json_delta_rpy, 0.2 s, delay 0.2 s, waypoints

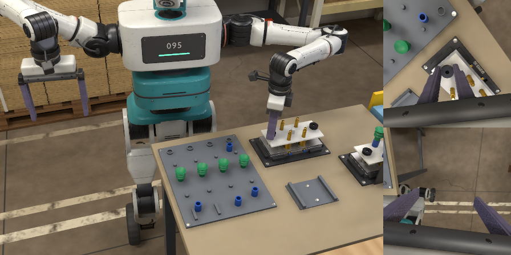R 370 -349 255, 0 0 -100, 0 -100 0, 128. L 341 289 77, 0 -1 -100, -90 44 0, 29. Base. Camera 1365 -159 991, -76 14 -64, 17 99 1

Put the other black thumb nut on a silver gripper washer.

{"right": {"position": {"x": -0.1, "y": 0.4, "z": 0.1}}, "left": {"position": {"x": 1.2, "y": 3.0, "z": 0.6}, "rotation": {"roll": 0.5, "pitch": 0.1, "yaw": -27.5}, "grip": 0.01}, "base": {"forward": 0.2, "left": 0.0, "turn_left": 0.0}}
